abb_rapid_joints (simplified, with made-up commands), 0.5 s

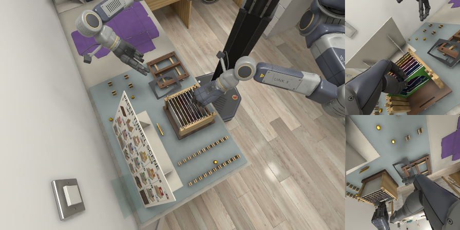R joints 65 87 -78 65 122 -108 113, 470 -312 250, 4 96 -29, -36 -26 -90, 96, tips 16 -11 123, 23 105 125, 6 103 126, -10 40 66, -21 39 60. L joints 22 88 -95 106 55 -56 53, 450 -56 161, 6 -6 -100, -74 67 -8, 0, tips 16 -40 124, 24 -53 125, 9 -51 125, -10 -43 56, -22 -42 51. Torso joints 569. Base. Camera 760 -16 813, -29 -16 -94, -47 88 -1
T_ROB_R: MoveAbsJ [65.2,86.9,-78.5,64.9,121.6,-108.2,113.3], v10, fine, tool0;
T_ROB_R: g_MoveTo 96.0;
T_ROB_R: Set_thumb [15.9,-11.3,123.3];
T_ROB_R: Set_index [23.4,104.5,124.7];
T_ROB_R: Set_middle [6.1,103.5,126.0];
T_ROB_R: Set_ring [-10.2,40.1,66.1];
T_ROB_R: Set_little [-21.1,39.0,59.5];
T_ROB_L: MoveAbsJ [22.5,88.4,-95.5,106.2,54.9,-56.0,53.0], v10, fine, tool0;
T_ROB_L: g_MoveTo 0.0;
T_ROB_L: Set_thumb [16.1,-40.4,123.5];
T_ROB_L: Set_index [24.1,-52.8,125.1];
T_ROB_L: Set_middle [8.5,-50.8,124.6];
T_ROB_L: Set_ring [-9.9,-43.2,56.0];
T_ROB_L: Set_little [-21.8,-41.8,50.7];
Set_torso [569.1];
Set_base [0.0,0.0,0.0];

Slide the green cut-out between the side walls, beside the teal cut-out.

T_ROB_R: MoveAbsJ [66.1,88.0,-80.9,64.8,124.0,-106.4,108.5], v20, fine, tool0;
T_ROB_R: g_MoveTo 72.6;
T_ROB_R: Set_thumb [15.4,5.3,124.8];
T_ROB_R: Set_index [23.4,90.0,126.1];
T_ROB_R: Set_middle [5.9,93.2,125.5];
T_ROB_R: Set_ring [-10.3,40.0,66.2];
T_ROB_R: Set_little [-20.7,39.0,59.6];
T_ROB_L: MoveAbsJ [22.7,89.9,-94.0,106.5,57.1,-56.7,52.2], v20, fine, tool0;
T_ROB_L: Set_thumb [16.2,-38.2,123.6];
T_ROB_L: Set_index [24.2,-54.1,125.3];
T_ROB_L: Set_middle [8.9,-52.0,124.7];
T_ROB_L: Set_ring [-10.1,-43.1,55.9];
T_ROB_L: Set_little [-21.1,-41.0,51.4];
Set_torso [567.7];
Set_base [0.1,0.0,0.0];
